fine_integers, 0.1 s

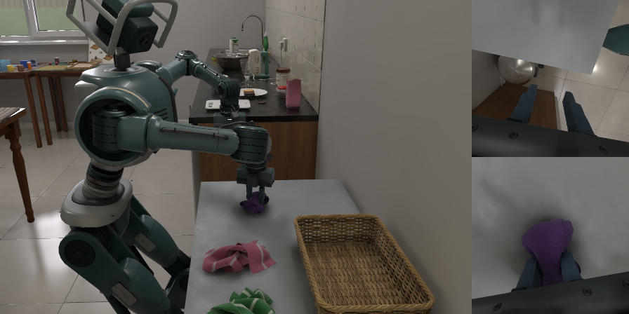R 390 49 777, 0 1 -100, 95 -31 0, 25. L 311 278 891, 0 -1 -100, -100 0 0, 41. Base. Camera 318 -1151 1395, 1 93 -36, 100 -1 -1
39045,4931,77719,-25376,-18432,-63,2540,31138,27799,89100,22120,-22205,63,4095,0,0,0

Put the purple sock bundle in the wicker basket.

39046,4930,78419,-25382,-18415,-62,2463,31139,27799,89097,22120,-22203,61,4095,6,-5,-1
